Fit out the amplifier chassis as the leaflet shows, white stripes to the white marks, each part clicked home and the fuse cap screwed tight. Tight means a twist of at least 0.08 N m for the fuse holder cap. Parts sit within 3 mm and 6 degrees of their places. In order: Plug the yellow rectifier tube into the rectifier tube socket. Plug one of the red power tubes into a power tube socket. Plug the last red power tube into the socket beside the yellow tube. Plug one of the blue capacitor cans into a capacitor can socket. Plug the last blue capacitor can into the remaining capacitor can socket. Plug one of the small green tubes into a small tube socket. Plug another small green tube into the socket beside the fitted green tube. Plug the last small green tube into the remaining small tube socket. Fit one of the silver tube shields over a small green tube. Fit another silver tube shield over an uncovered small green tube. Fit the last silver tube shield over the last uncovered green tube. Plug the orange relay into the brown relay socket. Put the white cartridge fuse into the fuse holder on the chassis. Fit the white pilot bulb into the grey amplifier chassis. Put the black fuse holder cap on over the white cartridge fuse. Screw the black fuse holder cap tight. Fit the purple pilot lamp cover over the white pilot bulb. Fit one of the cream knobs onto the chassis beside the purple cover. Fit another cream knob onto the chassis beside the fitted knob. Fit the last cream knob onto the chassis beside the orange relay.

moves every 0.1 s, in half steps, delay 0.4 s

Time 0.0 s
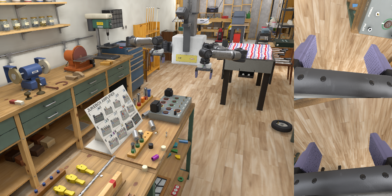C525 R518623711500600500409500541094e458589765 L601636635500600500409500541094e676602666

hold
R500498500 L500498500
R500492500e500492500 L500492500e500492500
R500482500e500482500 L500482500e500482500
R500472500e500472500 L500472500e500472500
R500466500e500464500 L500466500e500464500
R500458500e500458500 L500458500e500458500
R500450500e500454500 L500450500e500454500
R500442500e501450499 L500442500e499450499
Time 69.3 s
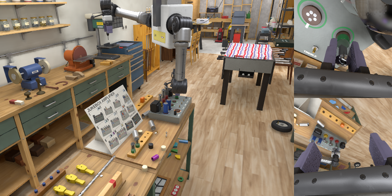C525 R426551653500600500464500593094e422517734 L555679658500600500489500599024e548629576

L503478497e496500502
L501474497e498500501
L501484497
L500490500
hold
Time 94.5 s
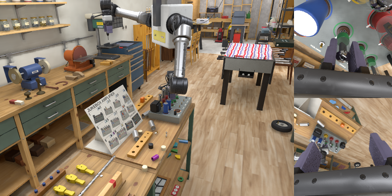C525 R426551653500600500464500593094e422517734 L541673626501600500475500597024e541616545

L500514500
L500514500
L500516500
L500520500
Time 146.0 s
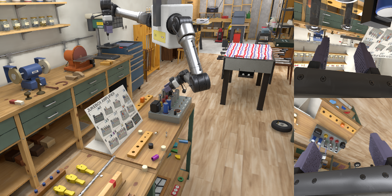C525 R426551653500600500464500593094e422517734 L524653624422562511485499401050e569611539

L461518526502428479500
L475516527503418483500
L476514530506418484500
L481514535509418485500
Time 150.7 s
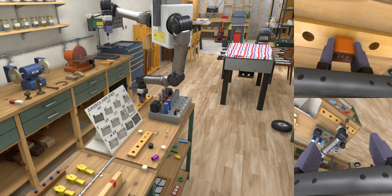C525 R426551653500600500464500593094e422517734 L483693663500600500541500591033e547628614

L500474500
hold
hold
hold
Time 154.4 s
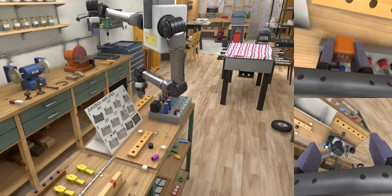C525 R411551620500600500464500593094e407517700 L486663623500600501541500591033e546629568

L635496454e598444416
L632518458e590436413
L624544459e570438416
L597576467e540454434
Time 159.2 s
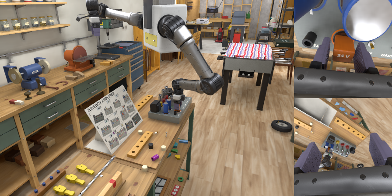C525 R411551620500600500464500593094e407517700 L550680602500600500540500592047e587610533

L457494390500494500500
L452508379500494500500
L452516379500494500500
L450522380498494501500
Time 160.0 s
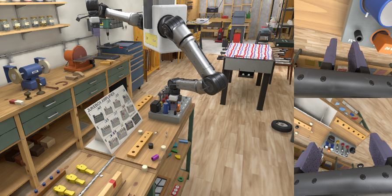C525 R411551620500600500464500593094e407517700 L539672575500600500535500594025e583601511

L468542420500494500500
L481538454
L494528481500498500500
L498514496
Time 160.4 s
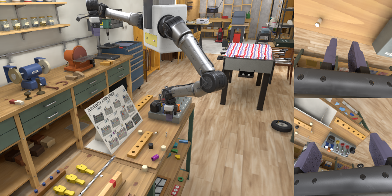C525 R411551619500600500464500593094e407517700 L529679551500600500531500595025e576593497

hold
hold
hold
L500516500
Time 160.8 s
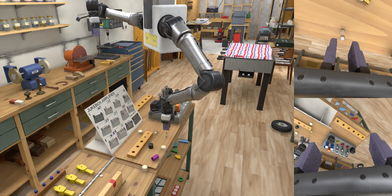C525 R411551620500600500464500593094e407517700 L525686539500600500528500596025e573592494

L500532500
L498540501
L500536500e490518511
L500522500
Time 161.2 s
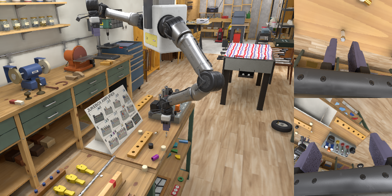C525 R411551620500600500464500593094e407517700 L525687539500600500528500596025e573593494

hold
hold
L502500499500500500475
hold
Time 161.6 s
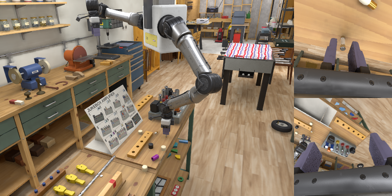C525 R411551620500600500464500593094e407517700 L525695539500600500528500596025e572596496

hold
hold
hold
hold
hold
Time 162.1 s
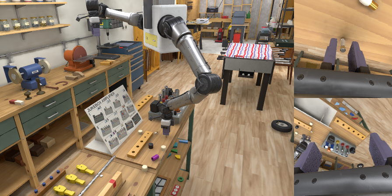C525 R411551620500600500464500593094e407517700 L525695539500600500528500596023e571597497

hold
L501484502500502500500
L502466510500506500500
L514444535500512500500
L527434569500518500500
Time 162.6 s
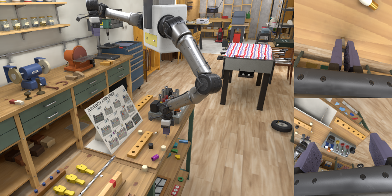C525 R411551620500600500464500593094e407517700 L525695539500600500528500596009e571597497

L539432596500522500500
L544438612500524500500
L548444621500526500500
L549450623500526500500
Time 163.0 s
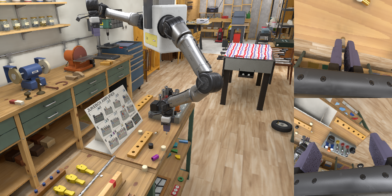C525 R411551619500600500464500593094e407517700 L525688542500600500532500595010e573594495

L548462621500526500500
L543476610500522500500e517542571
L531500578499516498500
L517516543500510500500
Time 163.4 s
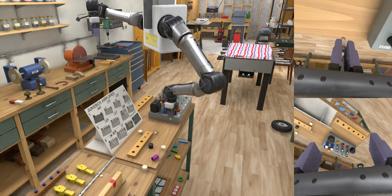C525 R411551620500600500464500593094e407517700 L534675563500600500547500588009e578597502

L507516515502506499500
hold
hold
hold
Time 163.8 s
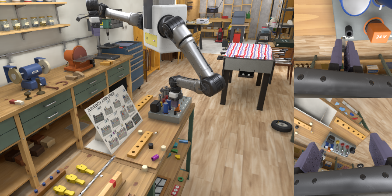C525 R411551620500600500464500593094e407517700 L543670585500600499560501580009e582606516

L500504500
L500508500
L500508500
L500508500
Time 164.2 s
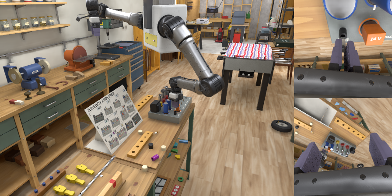C525 R411551620500600500464500593094e407517700 L544672587500600500563500578009e582607517

L500508500
L500508500
hold
L500502500
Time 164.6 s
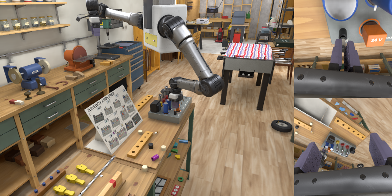C525 R411551620500600500464500593094e407517700 L544673587500600500562500578009e582607517

hold
hold
L500504500
L500510500
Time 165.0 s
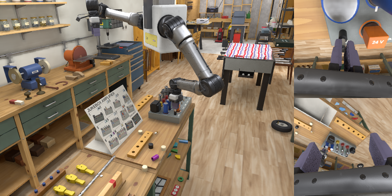C525 R411551620500600500464500593094e407517700 L544675587500600500562500578009e581607518

L500516500
L500518500
L500518500
L500516500
L500512500
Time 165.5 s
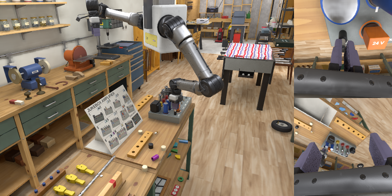C525 R411551620500600500464500593094e407517700 L544676587500600500562500578009e581607518

L500508500
hold
hold
L500502500498500501510
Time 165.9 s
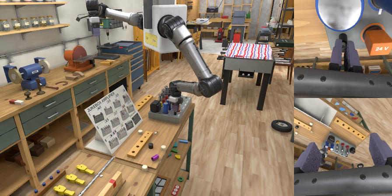C525 R411551620500600500464500593094e407517700 L544680587500600500562500578009e581608519

hold
L500502500500500500500
hold
hold
hold
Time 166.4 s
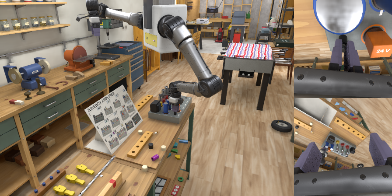C525 R411551620500600500464500593094e407517700 L544680587500600500562500578009e581608519

L500496500500500500507
L500482500500502500500
L497470497500508500500
L479466479500528500500
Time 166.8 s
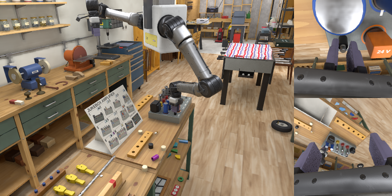C525 R411551620500600500464500593094e407517700 L544681587500600500562500578019e581608519

L458472455500552500500
L437492434500572500500
L429512425500580500500
L425526422500582500500
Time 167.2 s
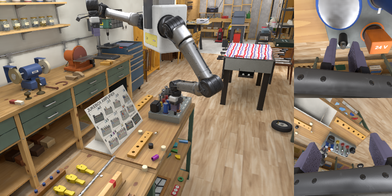C525 R411551620500600500464500593094e407517700 L544677587500600500564500577026e581608518

L425532422500584500500
L428536423500584500500
L430540426500584500500
L436548432499580498500
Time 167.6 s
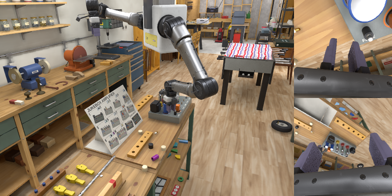C525 R411551620500600500464500593094e407517700 L533675575500600500591500540026e569606506

L445554441500574500500e432488476
L466546463500554500500
L483536481500536500500
L496520495500518500500
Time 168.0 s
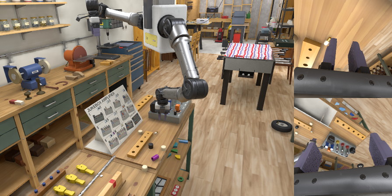C525 R411551620500600500464500593094e407517700 L518682559500600500598500482026e553602494

hold
hold
hold
L501518502
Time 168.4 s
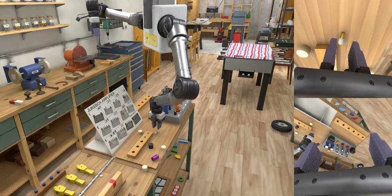C525 R411551619500600500464500593094e407517700 L510692551500600500583500444026e542601491

L498536501500498500500
L498546501
L498544501
L502528499
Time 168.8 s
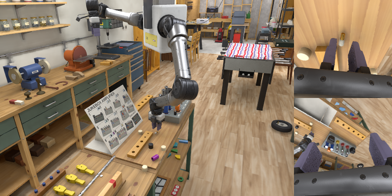C525 R411551620500600500464500593094e407517700 L509693551500600500581500442026e542601491

hold
hold
L502502499500500500474
hold
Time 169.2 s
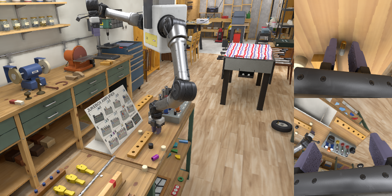C525 R411551620500600500464500593094e407517700 L509701551500600500582500442026e541605495

hold
hold
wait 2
L500504500
hold
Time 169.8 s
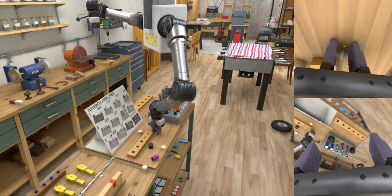C525 R411551620500600500464500593094e407517700 L509702551500600500582500442024e541605495

hold
hold
L500492500500492500500
L501482502500480500500
L510476508500456500500
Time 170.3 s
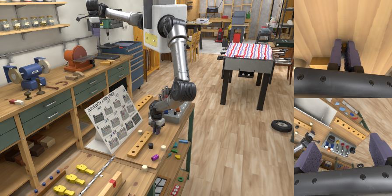C525 R411551619500600500464500593094e407517700 L509702551500600500582500442011e541605495

L519480518500434500500
L525492526500422500500
L526504528500422500500
L518512520500438500500
L509516509500458500500
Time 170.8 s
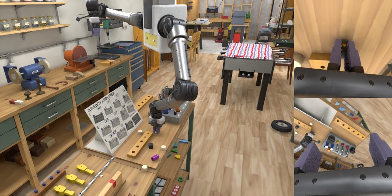C525 R411551619500600500464500593094e407517700 L510699551500600500590500456011e544604495

L500510500500478500500
L500504500500492500500
hold
hold
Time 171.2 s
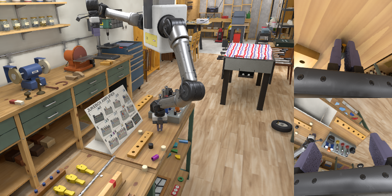C525 R411551620500600500464500593094e407517700 L515699556500600500600500506011e553607500

L500502500
L500506500
L498508501
L498508501
hold
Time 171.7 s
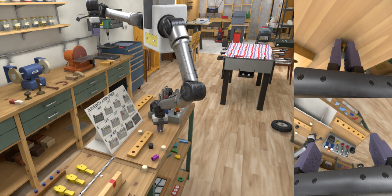C525 R411551620500600500464500593094e407517700 L515701556500600500599500516011e554608501

L502502499
hold
hold
L500500500500500500510
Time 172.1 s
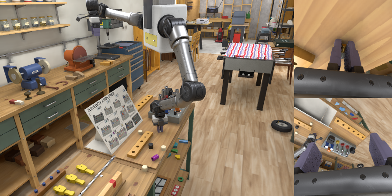C525 R411551620500600500464500593094e407517700 L515702557500600500599500516011e554609502

L500500500500500500508
hold
hold
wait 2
L500494500
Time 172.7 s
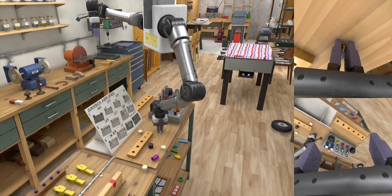C525 R411551620500600500464500593094e407517700 L515702556500600500599500516011e554609502

L500480500
L501464493500500500508
L503452481
L505460472
L505480467
